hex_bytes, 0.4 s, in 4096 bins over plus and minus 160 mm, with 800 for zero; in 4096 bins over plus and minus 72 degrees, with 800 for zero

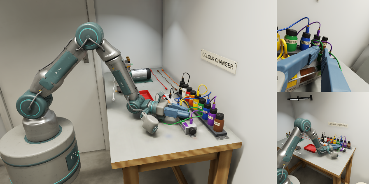R 196 443 768, 91 5 -41, -41 -2 -91, 13. Base. Camera 506, -2 39 92, 100 4 0

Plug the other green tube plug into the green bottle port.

84180972F80978A7F0DC5800800800
